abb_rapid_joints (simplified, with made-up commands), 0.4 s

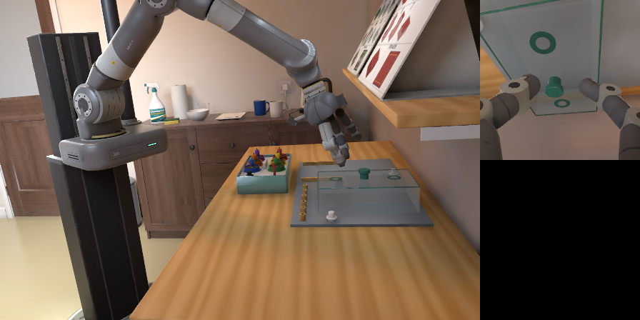R joints -16 41 21 88 -41 41 -67, 681 347 140, 34 12 -93, -32 95 1, 43, tips 0 -34 176, 30 124 157, 0 32 178, -30 124 157. Torso joints 702. Base. Camera 1184 -564 422, -67 69 -26, 73 68 -9
MoveAbsJ [-16.2,40.8,20.9,88.0,-41.3,41.0,-66.5], v10, fine, tool0;
g_MoveTo 42.9;
Set_thumb [0.0,-34.3,176.0];
Set_index [30.3,124.3,157.2];
Set_middle [0.0,31.9,178.3];
Set_ring [-30.3,124.3,157.2];
Set_torso [702.2];
Set_base [0.0,0.0,0.0];

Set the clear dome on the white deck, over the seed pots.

MoveAbsJ [-8.9,47.5,28.1,80.8,-41.4,38.3,-85.8], v150, fine, tool0;
g_MoveTo 42.8;
Set_thumb [0.0,-34.2,176.3];
Set_index [30.3,124.6,157.0];
Set_middle [0.0,32.0,178.3];
Set_ring [-30.3,125.1,156.7];
